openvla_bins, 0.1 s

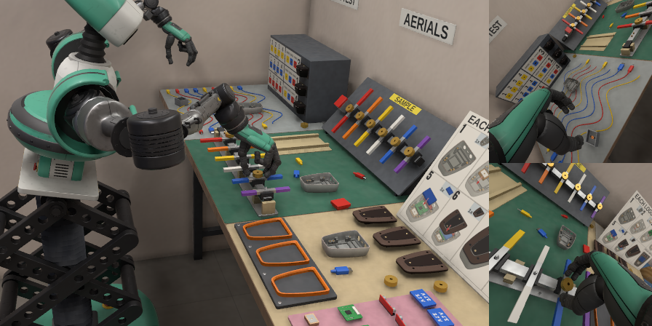R 32 21 1365, -4 91 42, 99 -1 12, 32, tips 15 23 124, 24 70 125, 6 71 125, -10 41 60, -22 41 54. L -230 -362 1929, -4 90 43, -99 -10 13, 50, tips 15 -14 125, 24 -79 125, 7 -80 125, -10 -40 66, -21 -39 59. Base. Camera 670, 4 -91 -42

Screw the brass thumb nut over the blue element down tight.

128 128 128 129 95 112 90 128 128 128 128 128 128 128 128 128 128 127 129 128 129 129 128 128 128 128 128 128 132 128 128 128 128 128 128 128 128 128 128 128 128 128 128 128 128 128 128
